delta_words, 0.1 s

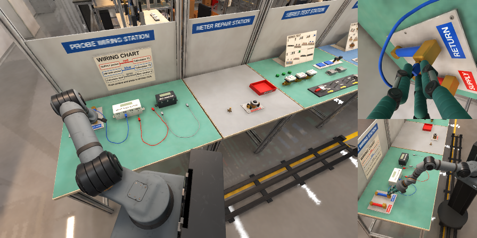R -614 773 675, -44 68 59, 40 73 -55, 18. Base. Camera 861, 0 76 65, 100 0 0

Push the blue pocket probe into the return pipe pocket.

R down 6 near 1 tipnear 1 tipright 1 close 9 B500500500
